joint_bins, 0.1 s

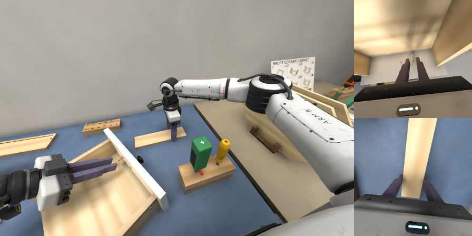R joints 92 21 -101 69 -84 80 137, 562 -128 14, 0 1 -100, 100 0 0, 68. L joints 92 77 -109 130 -89 23 -15, 426 130 84, 40 -71 -58, 87 49 0, 22. Torso joints 289. Base. Camera 151 -26 469, 73 -23 -64, -30 -95 0

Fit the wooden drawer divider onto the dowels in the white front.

130 128 129 129 129 130 128 116 129 130 130 127 140 131 112 44 128 128 128 128
